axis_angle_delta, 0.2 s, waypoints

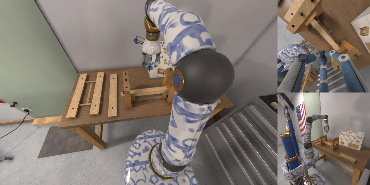R 465 14 302, 1 -1 -100, 29 -96 1, 5, tips 0 -10 146, 10 5 146, -9 5 146. Base. Camera 15 140 642, 63 -9 -77, -14 -99 0

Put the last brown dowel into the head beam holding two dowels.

position: -0.2 6.3 0.4; rotation: 0.06 0.03 1.00 8.3; gripper: 0.0; thumb: 0.0 0.5 -0.2; index: -1.0 -0.5 -0.5; middle: 1.0 -0.3 -0.5
base: 0.0 0.0 0.0
